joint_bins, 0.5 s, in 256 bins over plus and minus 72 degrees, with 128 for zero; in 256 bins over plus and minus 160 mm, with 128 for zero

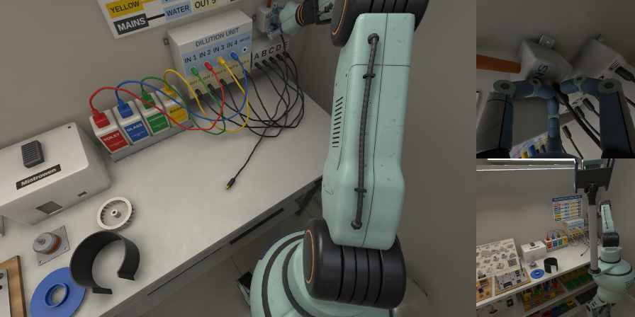R joints 39 43 73 -103 -36 -97, 678 -379 249, 83 3 -56, -56 -2 -83, 14, tips 0 -11 127, 15 7 132, -16 5 132. Torso joints 307. Base. Head -32 58. Camera 29 174 695, 45 -28 -85, -53 -85 0

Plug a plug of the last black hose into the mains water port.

129 127 136 151 126 104 33 128 126 129 128 128 128 128 128 128 128 128 128 128 128 128
